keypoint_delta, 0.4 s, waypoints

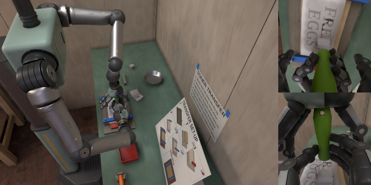R -161 985 809, -27 -6 96, 96 -1 27, 16, tips 0 -18 144, 23 16 146, 0 15 146, -23 15 145. L -161 996 811, 0 100 -1, 95 0 30, 120, tips 0 69 145, 23 -102 129, 0 -68 146, -23 -103 129. Base. Camera 1108, -2 74 67, 100 2 0

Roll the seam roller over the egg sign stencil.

R501502461534501512508502500t500527487i500484494m500488496r500484493 L509508467506501489491498510t500500501i500501500m500500500r500500500 B501501500
